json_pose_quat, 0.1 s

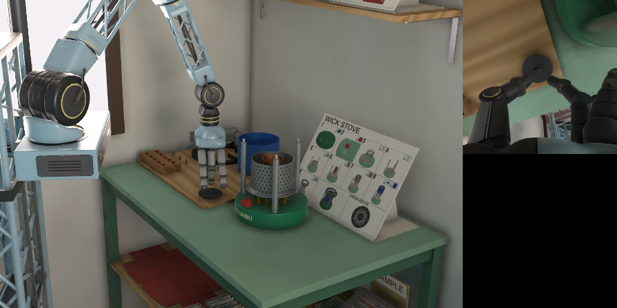R 478 332 887, 0 -4 -100, 5 -100 4, 29, tips 0 -27 175, 30 124 157, 0 25 178, -30 120 162. Base. Camera 386 -1726 1717, 7 94 -34, 100 -8 1
{"arm": {"position": [0.478, 0.332, 0.887], "rotation": [0.022, 0.999, 0.023, 0.000], "gripper": 0.029, "thumb": [0.000, -0.027, 0.175], "index": [0.030, 0.124, 0.157], "middle": [0.000, 0.025, 0.178], "ring": [-0.030, 0.120, 0.162]}, "base": [0.000, 0.000, 0.000]}

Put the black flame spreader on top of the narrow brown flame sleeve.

{"arm": {"position": [0.478, 0.333, 0.882], "gripper": 0.030, "index": [0.030, 0.125, 0.157], "middle": [0.000, 0.026, 0.178], "ring": [-0.030, 0.123, 0.158]}}
